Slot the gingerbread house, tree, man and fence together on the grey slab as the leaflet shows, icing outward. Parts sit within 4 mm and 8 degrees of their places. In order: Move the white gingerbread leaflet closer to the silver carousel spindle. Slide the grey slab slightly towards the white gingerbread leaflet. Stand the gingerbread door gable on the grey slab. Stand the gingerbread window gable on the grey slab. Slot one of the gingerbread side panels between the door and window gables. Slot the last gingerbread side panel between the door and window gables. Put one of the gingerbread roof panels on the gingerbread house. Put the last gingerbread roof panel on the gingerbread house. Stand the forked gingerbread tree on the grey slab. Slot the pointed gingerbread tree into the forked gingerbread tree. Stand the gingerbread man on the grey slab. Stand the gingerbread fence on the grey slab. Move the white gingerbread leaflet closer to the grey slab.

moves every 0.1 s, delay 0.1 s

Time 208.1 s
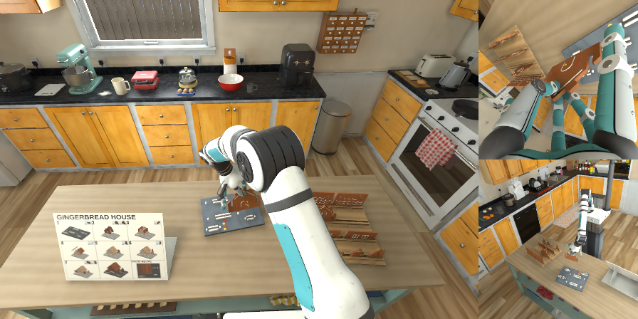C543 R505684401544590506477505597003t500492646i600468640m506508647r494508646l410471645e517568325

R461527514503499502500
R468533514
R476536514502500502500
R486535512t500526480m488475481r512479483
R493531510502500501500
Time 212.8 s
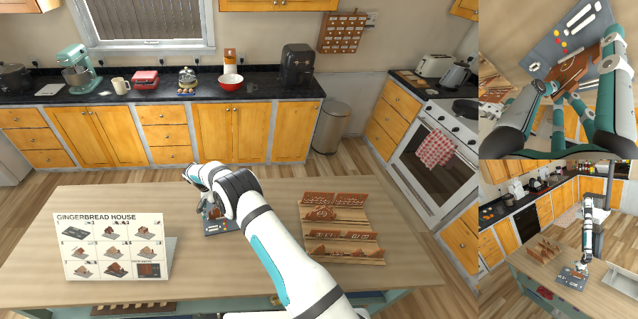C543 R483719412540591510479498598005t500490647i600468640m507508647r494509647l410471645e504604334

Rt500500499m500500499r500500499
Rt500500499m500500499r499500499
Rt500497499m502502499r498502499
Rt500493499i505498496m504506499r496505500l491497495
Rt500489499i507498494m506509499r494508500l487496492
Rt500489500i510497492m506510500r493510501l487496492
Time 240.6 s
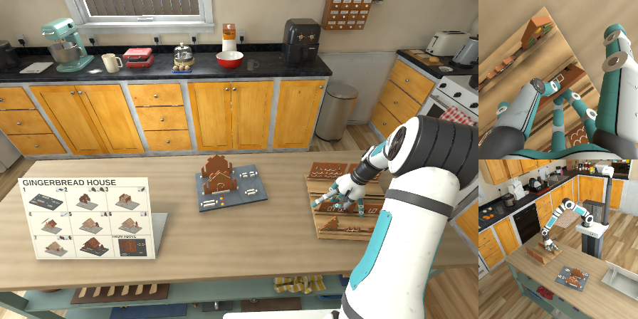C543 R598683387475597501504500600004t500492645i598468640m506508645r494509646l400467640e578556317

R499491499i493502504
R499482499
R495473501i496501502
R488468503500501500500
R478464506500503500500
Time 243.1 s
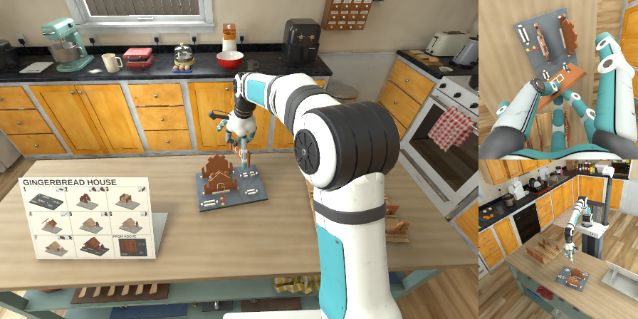C543 R498630415488597520586500552003t500492645i590471645m506508645r494508645l400467640e537544307

R452507513501515501500
R454514512500513501500
R458522512500511500500
R465531510501509500500
R473536507501507501500
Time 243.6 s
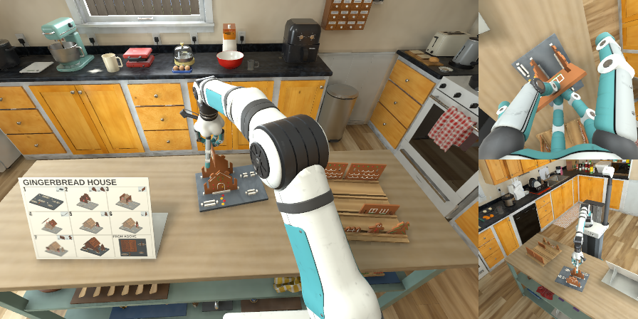C543 R473638422494597522596500529003t500492645i590471645m506508645r494508645l400467640e524556318

R484535504501504501500
R493532501501502501500
R498525500
R500518499
R501509499500500500500
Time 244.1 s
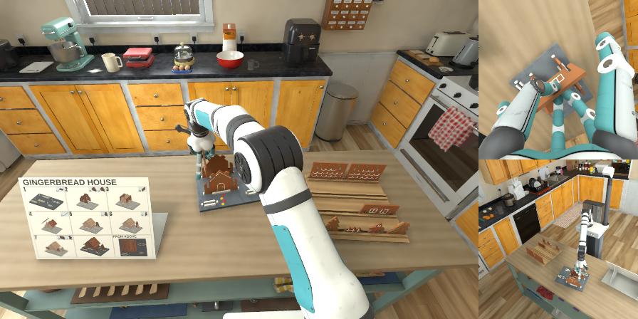C543 R466656424494597523597500523003t500492645i590471645m506508645r494508645l400467640e517566323

hold
hold
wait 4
R503498499m489480484r511480484
hold
hold
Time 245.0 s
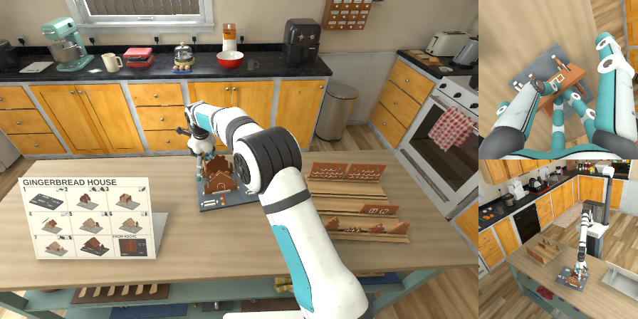C543 R466658424494597523597500523003t500492645i590471645m506508645r494508645l400467640e517567324

hold
R501504498500500499500
R501509497499500499500
R501515498499500499500
R501519499
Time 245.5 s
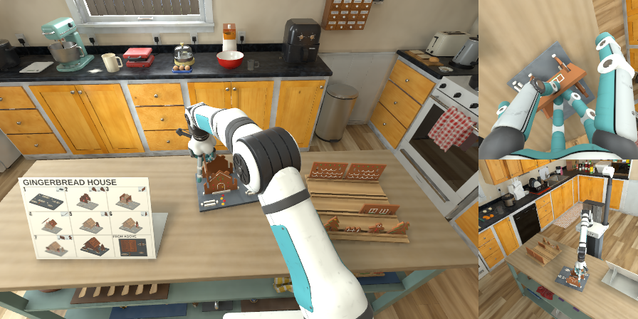C543 R467660424495597522597499523003t500492645i590471645m506508645r494508645l400467640e517567325

R501519499
R501516498
R501510498
R501506499
hold
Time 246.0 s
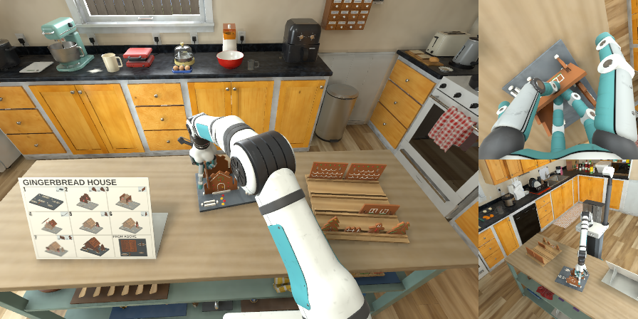C543 R467669424496597522597499523003t500492645i590471645m506508645r494508645l400467640e515571326

hold
hold
hold
hold
R501500499
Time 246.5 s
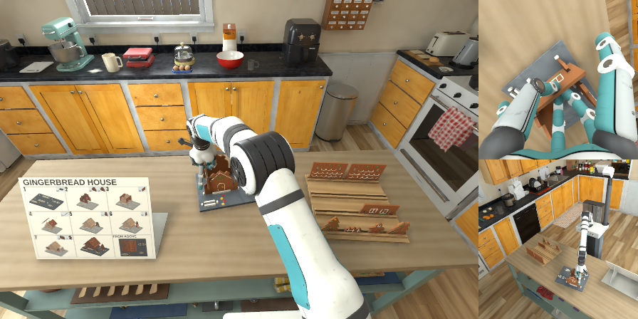C543 R467670424496597522597499523003t500492645i590471645m506508645r494508645l400467640e515571327

R500502499501501500500
R500504499
R500505499
R501504499
R501503499
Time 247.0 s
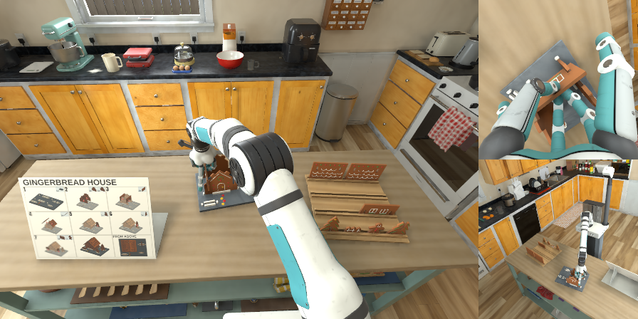C543 R466673424496597523598499522003t500492645i590471645m506508645r494508645l400467640e515572327

R501503499
R501504499
R501504499
R501504499
R501504499
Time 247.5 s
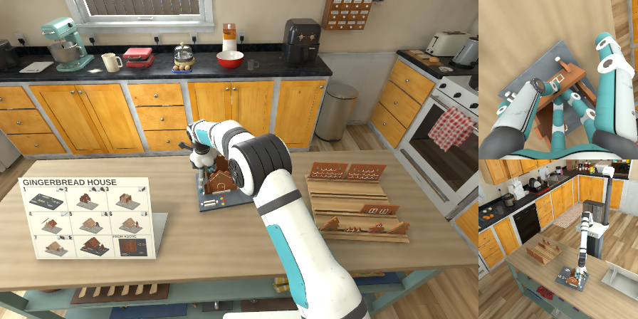C543 R466676424496597523598499522003t500492645i590471645m506508645r494508645l400467640e514573328

R501504499
R501504499
R501504499
R501504499
R501504499
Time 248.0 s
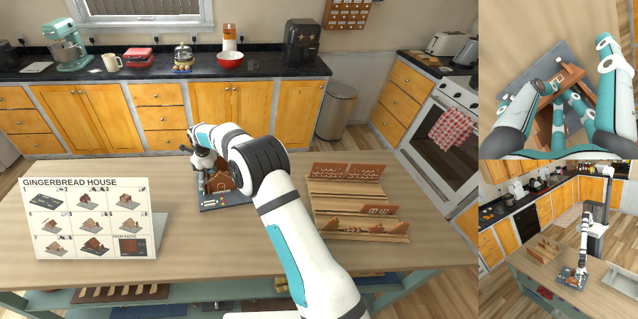C543 R466679424496597523598499522003t500492645i590471645m506508645r494508645l400467640e514575328

R501504499
R501504499
R501504499
R501504499
R501502499m490479484r510480485
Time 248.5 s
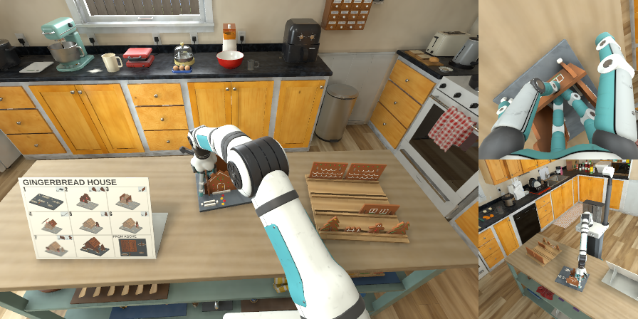C543 R466682424496597523598499522003t500492645i590471645m506508645r494508645l400467640e514576329

hold
R501501499
hold
hold
R501499499
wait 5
R501498499
hold
R501499499t500518488m493485489r507485490
Rt500506497m498495497r502495497
Rt500499500m500501500r500501500
R501499499
Rt500500499m500500499r500500499
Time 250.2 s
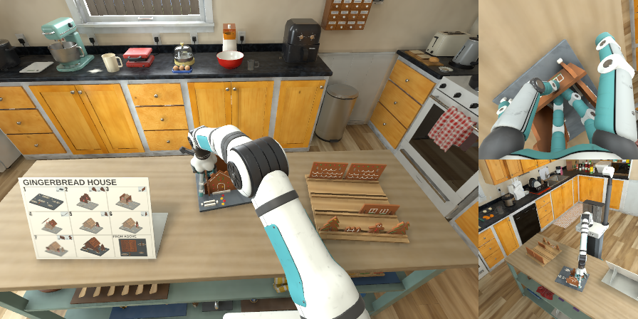C543 R466682424496597523598499522007t500490646i590471645m507510646r493510646l400467640e514576329

Rt500500499m500500499r499500499
Rt500497499m502502499r498502499
Rt500493500i509497495m503504500r497504500l495499496
Rt500492501i513496492m503504501r497504501l493498495
Rt500495501i518495488l490497492
R501497499i514496490l492497493
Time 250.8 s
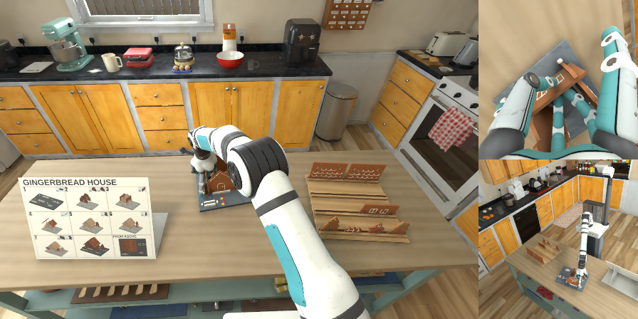C543 R466682424496597523598499522019t500482646i599468640m510514646r490514646l395466636e514576329

R501491499i509497493l494498495
R501483499i505498495
R501472498i503499497l498499498
R503464498
R512458496500499500500i502499499l499500499
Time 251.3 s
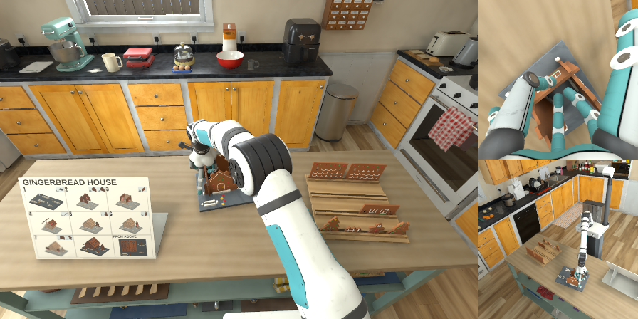C543 R466673424496597523598499522021t500481646i611464630m510514646r489515646l388464630e514573327

R522458495499498499500
R534463492499497499500
R543472489498495498500
R549479488498493498500
R550484488497491497500
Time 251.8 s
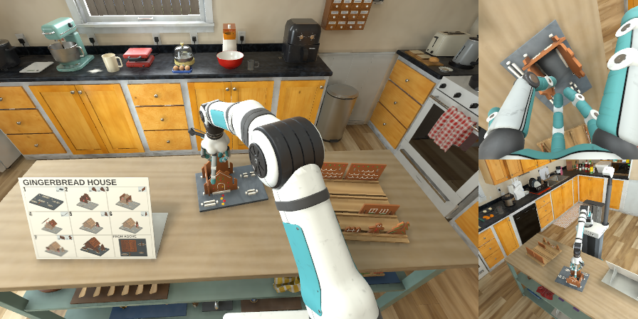C543 R483654420497598521596497529021t500481646i613463629m510514646r489515646l387464629e523559321

R551488487497490496500
R551491487496489496500
R552493487496488496500
R552495488496487496500
R552496487496488496500
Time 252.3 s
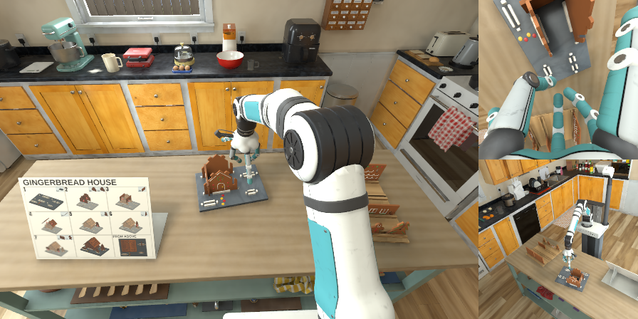C543 R511649414499599515587493548021t500481646i613463629m510514646r489515646l387464629e536549314

R552497487496488496500
R552498487497488496500
R553500487497488496500
R553500487496488496500
R552501487496488496500
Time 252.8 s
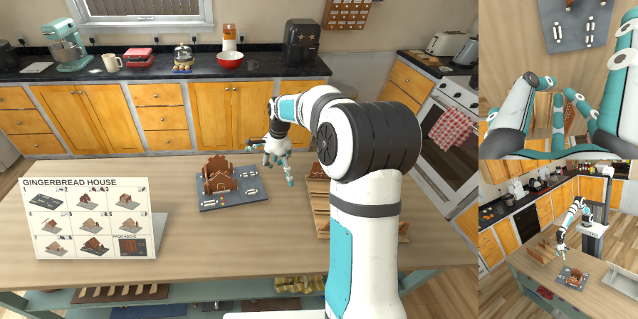C543 R539649408503600509573491568021t500481646i613463629m510514646r489515646l387464629e545545310

R552502487497488496500
R552503487497488496500
R552503487496487496500
R551504487496487495500
R551505487497488495500
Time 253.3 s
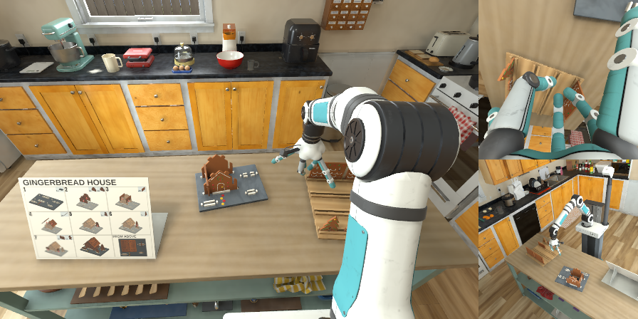C543 R568651402508600504553492584021t500481646i613463629m510514646r489515646l387464629e554544308

R551505487497488496500
R551506487496488496500
R551507487496488496500
R551508488497488496500
R551508488497488496500
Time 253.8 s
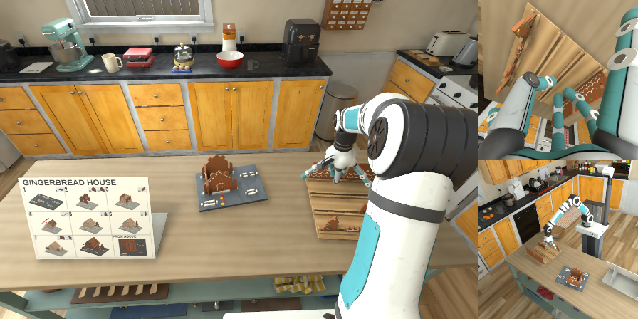C543 R596655395515599500532495595021t500481646i613463629m510514646r489515646l387464629e562545308

R550509487497488496500
R550511487497489496500
R550512487497490496500
R549513487498491496500
R547515488499493497500
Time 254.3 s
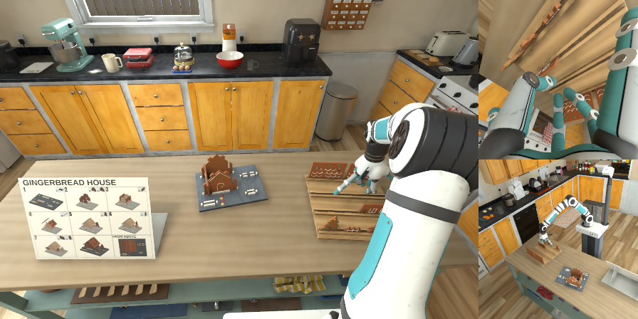C543 R624661389521598499510499599021t500481646i613463629m510514646r489515646l387464629e572548310

R544517488499495498500
R536519490
R526519493500499499500
R514518496
R506515497
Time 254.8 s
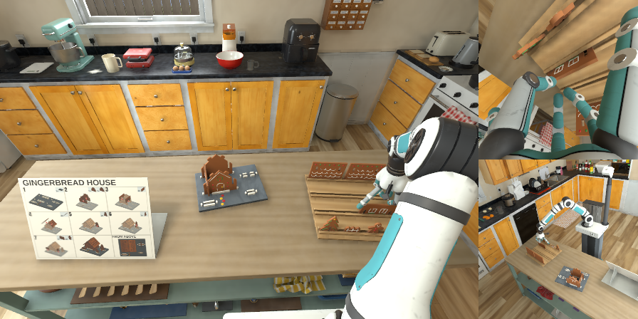C543 R644672385523597499504500600021t500481646i613463629m510514646r489515646l387464629e582555313

R502508498500500499500
hold
hold
hold
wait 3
R499499499
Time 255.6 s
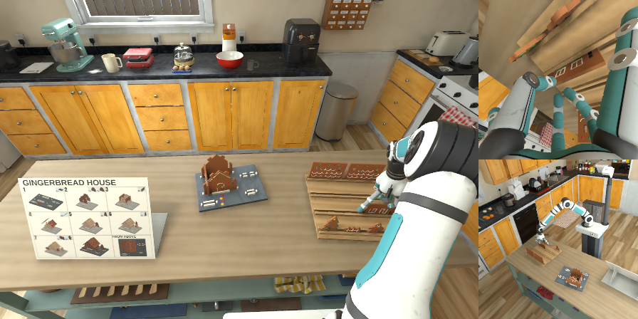C543 R645675385524597499504500600021t500481646i613463629m510514646r489515646l387464629e584557314

R498499499
hold
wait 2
R499500501
R498501502
R498505501
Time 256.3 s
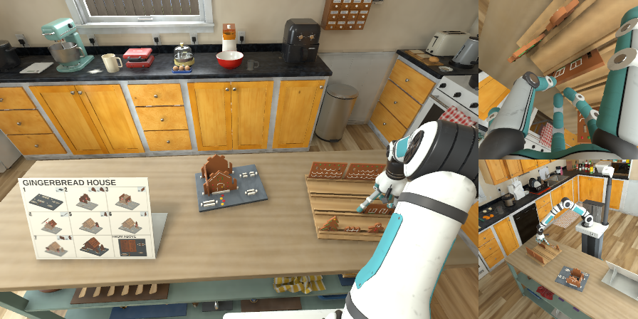C543 R644675385524597499504500600021t500481646i613463629m510514646r489515646l387464629e584557315

R499508499
R500510499
R500511499
R499511499
R499508499
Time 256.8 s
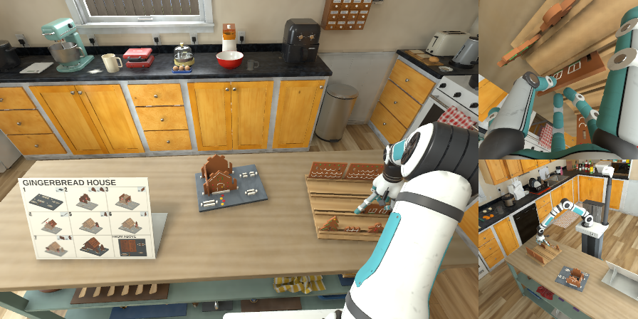C543 R644680386524597499504500600021t500481646i613463629m510514646r489515646l387464629e585559317

R500504499
R500501499
hold
hold
Rt500503500m499498500r502498500
Rt500504500m498497500r502497500
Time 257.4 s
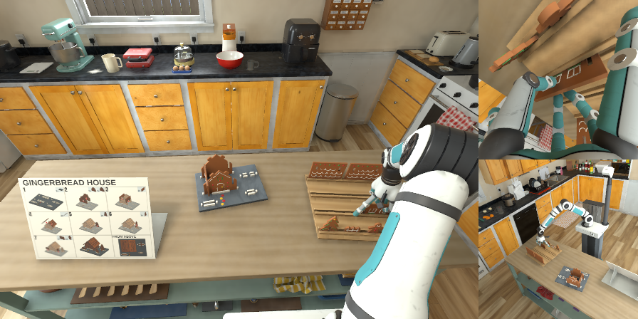C543 R644683385524597499504500600020t500481646i613463629m510514646r489515646l387464629e586560317

Rt500504500m498496500r503496500
Rt500504500m497496500r503496500
Rt500504500m497496500r503496500
Rt500504500m497496500r503496500
Rt500504500m497496500r503496500
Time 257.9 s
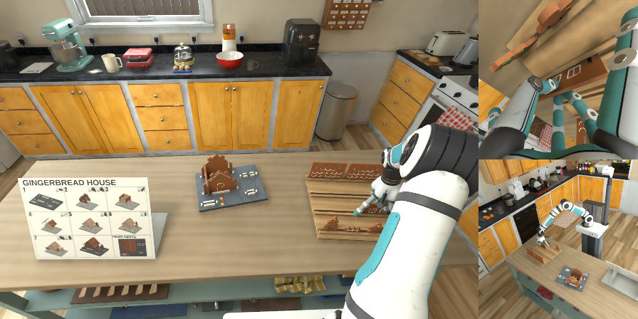C543 R644683385524597499504500600008t500488646i613463629m507510647r493510647l387464629e586560317

Rt500499500m499499499r504495500
Rt500510494i498501502m494492494r506492494l502500502
Rt500520486i495502504m488485487r511485486l506502505
Rt500527479i494502505m484480481r515480480
R499498499t500526481i494502505l506502505
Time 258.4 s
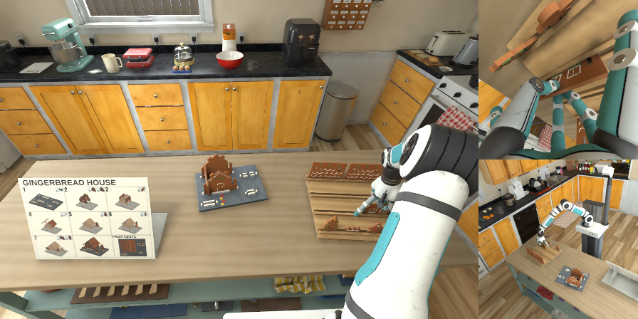C543 R644683385524597499504500600003t500490646i609464632m506507646r494507646l391465633e586560317

R499491499t500525482i494502505m485481483r514481483l506502505
R498482500i494502505l506502505
R487477503500499500500i494502504l506502504
R474477507500497500500i494502504l506502504
R462480511500494500500i494502504l505502503
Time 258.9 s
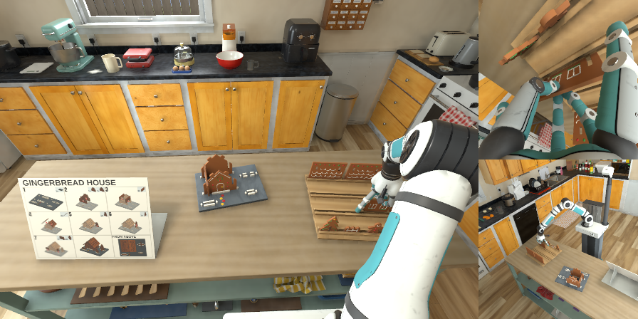C543 R640676387524597499502500600003t500490645i600467639m506507646r494507646l400468640e583557316

R454483513500492500500i493502504m486480483l506502503
R450484514500488501500
R449485514500483501500l505501502
R449487514500480500500i497501502m485480482l505501502
R449488515500479500500
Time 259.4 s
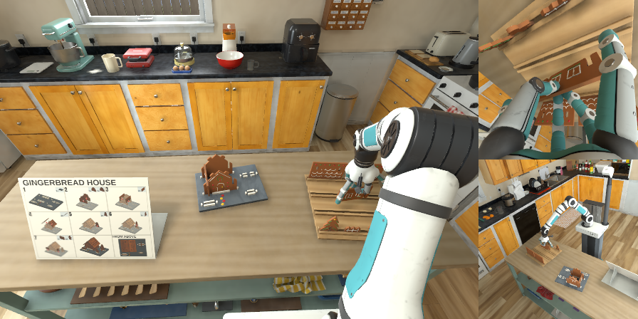C543 R614667394524597505479500598003t500490645i593470643m506507646r495507646l408470644e571549312

R450488515500478501500
R450489514500478501500
R450490514500478501500i500500499
R449490515500478501500
R449490515500478500500
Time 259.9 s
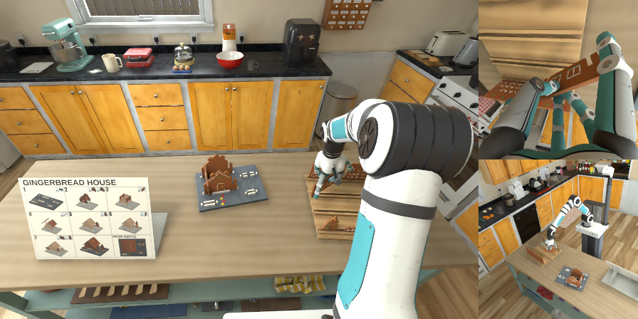C543 R586661403520597514441501581003t500490645i590470645m506507646r495507646l411471645e560545310

R450490515500478500500t500524481i498501501r514482484
R450491514501478501500
R450492514501478501500
R450492515500478501500
R450492515500478501500
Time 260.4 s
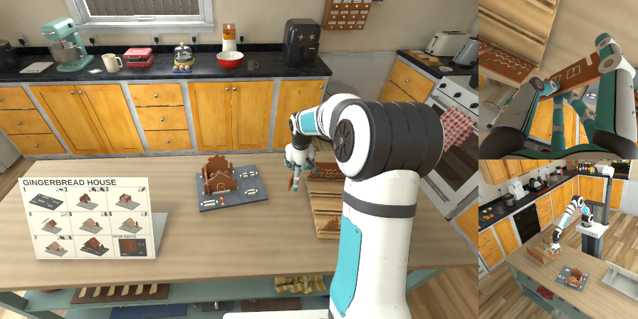C543 R557657411513597521413501549003t500491645i589471645m506507646r495507646l411471645e551544309

R450493515500478501500
R450493515500478501500
R450494515501478501500
R449494515501478501500
R450495515500479500500
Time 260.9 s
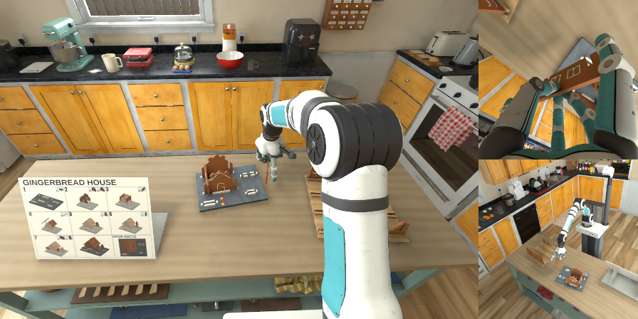C543 R529654420502597524400500509003t500491645i589471645m506507646r495507646l411471645e543548313

R450496515500481500500m485479481
R451497514500485501500
R453499514501489501500
R459502512501493501500
R467505509500496501500
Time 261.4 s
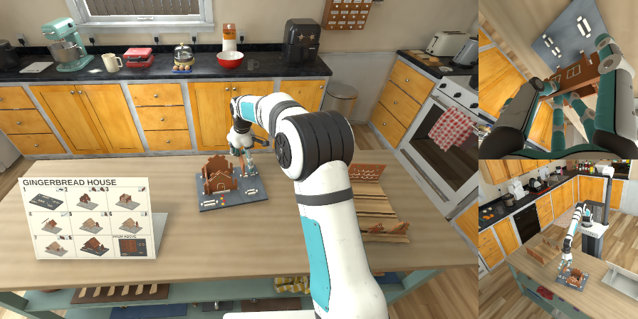C543 R501653428496597524402501480003t500491645i589471645m506507646r495507646l411471645e533555320

R479509506500498501500r513482485
R489511503
R497507500
hold
hold
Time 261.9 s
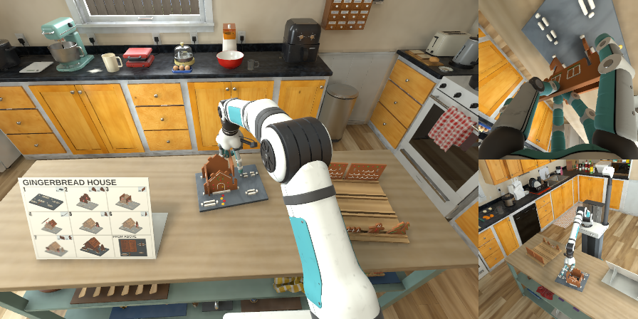C543 R492657430494597523403500477003t500491645i589471645m506507646r495507646l411471645e528562325

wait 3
Rt499524482m484478480
R502499499
hold
R502498499
hold
hold
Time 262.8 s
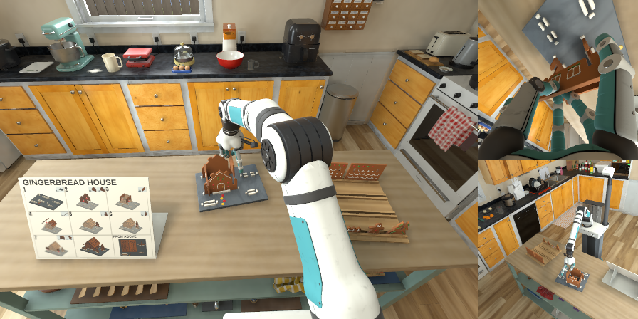C543 R493657430494597523403500477003t500491645i589471645m506507646r494507646l411471645e529561325

R502504499500499501500
R502510498499498502500
R502516498t499524482r513483486
R501520498499500500500
R500520499
